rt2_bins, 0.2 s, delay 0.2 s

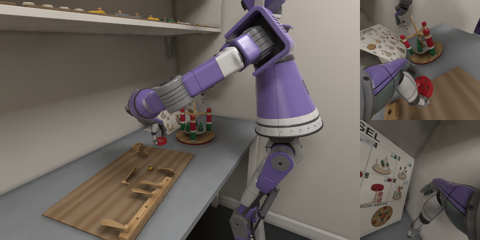R 491 -328 172, 27 -32 -91, 59 -69 42, 96, tips 15 -12 123, 21 106 124, 4 106 125, -13 107 122. L 429 225 79, -16 -2 -99, -16 99 0, 58, tips 15 -10 124, 24 -82 125, 6 -83 125, -10 -41 58. Base. Camera -171 945 501, 52 -79 -33, -84 -54 -4

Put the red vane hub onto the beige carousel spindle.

0 128 128 128 128 128 128 0 128 128 128 128 128 128 128 128 128 128 128 128 123 102 155 128 128 125 142 128 128 128 128 128 128 128 128 128 128 128 128 128 128 128
